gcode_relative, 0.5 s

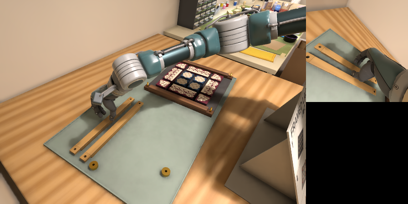R 692 14 54, -4 0 -100, 98 -21 -4, 26, tips 15 26 124, 23 67 125, 7 67 125, -10 40 66, -21 39 60. Base. Camera 407 396 522, 23 -71 -66, -94 -34 3

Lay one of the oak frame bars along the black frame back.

G91 G1 X6.1 Y-0.5 Z-10.7 A0.0 B0.0 C0.0 S25.6
